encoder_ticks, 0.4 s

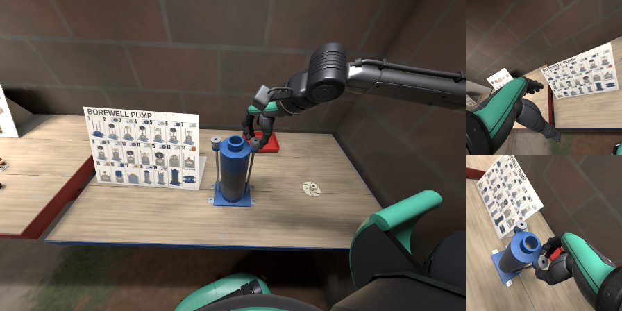R joints 136 80 -119 138 76 -67 51, 409 -207 1035, -2 2 -100, 98 20 -1, 30, tips 15 24 125, 23 69 125, 6 69 125, -10 40 66, -21 39 59. L joints 92 62 -40 120 79 -109 47, 425 247 1210, 0 0 -100, -100 0 0, 96, tips 15 12 123, 21 -106 124, 4 -106 125, -13 -107 122, -28 -104 102. Torso joints 255. Base. Head -20 40. Camera 128 -29 1309, 64 -26 -72, -34 -94 4
3599,2959,698,3622,2913,1289,2626,30,15,24,125,23,69,125,6,69,125,-10,40,66,-21,39,59,3092,2759,1597,3411,2952,809,2586,96,15,12,123,21,-106,124,4,-106,125,-13,-107,122,-28,-104,102,255,0,0,2048,1820,2504

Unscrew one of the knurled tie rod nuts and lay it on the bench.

3578,2694,720,3578,2907,959,3352,30,15,25,125,23,69,125,6,69,125,-10,40,66,-21,39,60,3093,2758,1597,3410,2952,808,2586,96,15,12,123,21,-106,124,4,-106,125,-13,-107,122,-28,-104,102,254,0,0,2048,1820,2504
